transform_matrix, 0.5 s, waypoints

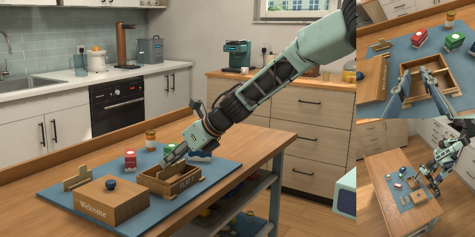R 516 288 100, 73 10 -67, 13 -99 0, 27. Base. Camera -183 973 497, 67 -69 -27, -72 -70 -1
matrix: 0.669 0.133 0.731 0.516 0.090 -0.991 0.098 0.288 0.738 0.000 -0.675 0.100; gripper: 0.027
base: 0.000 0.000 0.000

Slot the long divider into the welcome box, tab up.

matrix: 0.667 0.138 0.732 0.516 0.095 -0.990 0.100 0.287 0.739 0.003 -0.674 0.079; gripper: 0.042
